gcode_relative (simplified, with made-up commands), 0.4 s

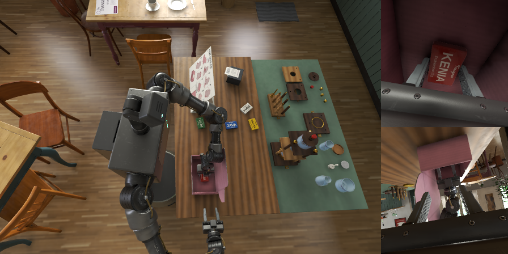R 417 -266 955, -14 86 -50, -99 -16 0, 56. L 376 -36 802, 4 -19 -98, 99 15 1, 57. Base. Camera 249 -296 2249, -1 38 -92, 99 12 4

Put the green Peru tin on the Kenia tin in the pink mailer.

T2 G91 G1 X0.3 Y-0.4 Z11.1 A0.0 B0.0 C0.0 S68.2
